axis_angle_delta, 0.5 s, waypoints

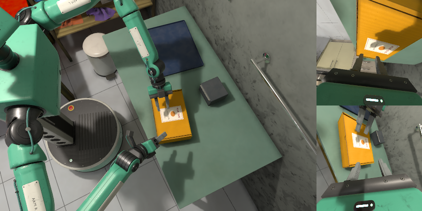R 565 -281 188, 67 51 -54, 62 1 79, 55. L 605 -124 140, 8 -64 -77, 99 12 1, 37. Base. Camera 530 -508 1187, 5 35 -93, 99 -14 0

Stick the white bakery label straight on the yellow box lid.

right position: 0.1 -1.7 2.4; rotation: -0.86 -0.52 -0.02 0.6; gripper: 7.9
left position: -1.3 10.4 4.9; rotation: -0.02 -0.07 -1.00 0.4; gripper: 8.0
base: 0.0 0.0 0.0
